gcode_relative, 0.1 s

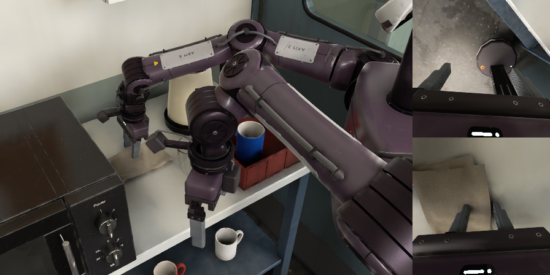R 683 -247 17, 14 1 -99, 68 -72 9, 43. L 369 181 292, -1 0 -100, -13 -99 0, 110. Camera 288 661 866, 14 -76 -64, -98 -19 1

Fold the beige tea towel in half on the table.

T1 G91 G1 X-0.5 Y0.5 Z-0.1 A-0.1 B-0.3 C-0.1 S34.9
